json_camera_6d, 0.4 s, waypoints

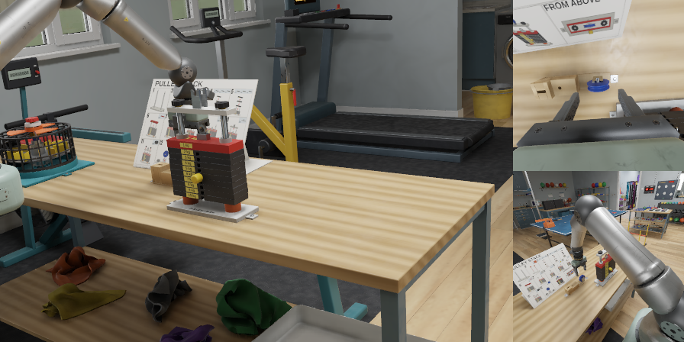R -178 -52 1678, 9 95 29, 80 11 -59, 73. Base. Camera 1294, -9 -95 -28
{"arm": {"position": [-0.178, -0.052, 1.678], "rotation": [0.594, -0.282, 0.753, 0.800, 0.105, -0.591], "gripper": 0.073}, "base": [0.000, 0.000, 0.000]}

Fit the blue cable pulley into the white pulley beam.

{"arm": {"position": [-0.172, 0.008, 1.696], "rotation": [0.593, -0.277, 0.756, 0.800, 0.095, -0.593], "gripper": 0.073}, "base": [0.000, 0.000, 0.000]}
